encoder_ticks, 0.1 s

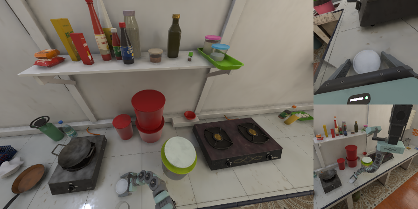R joints 22 4 6 13 -110 21 -102, 589 -13 17, 54 58 -61, 73 -69 0, 109. Torso joints 389. Base. Camera 273 -64 1042, 47 -56 -68, -77 -64 0
2295,2094,2111,2198,797,2292,886,109,389,0,0,2048

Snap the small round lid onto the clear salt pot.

2295,2094,2111,2198,796,2292,887,91,389,0,0,2048
